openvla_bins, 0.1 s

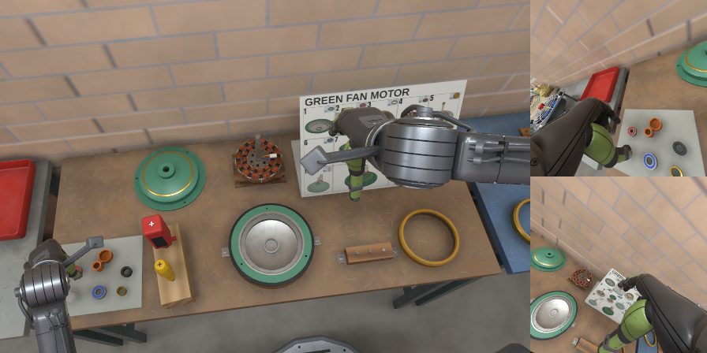R 128 -26 618, 0 46 89, -13 -88 46, 96, tips 15 -12 123, 24 105 124, 6 106 125, -10 40 67, -21 39 59. L -439 200 885, 0 46 89, 70 63 -33, 27, tips 15 -18 124, 15 -76 125, 6 -44 74, -10 -40 66, -21 -39 60. Base. Camera 1799, 0 -46 -89

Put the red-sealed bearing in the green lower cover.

128 128 128 128 128 128 255 128 128 128 128 128 128 128 128 128 128 128 128 128 128 128 120 133 142 127 126 123 71 128 128 128 128 128 128 128 128 128 128 128 128 128 128 128 128 128 128
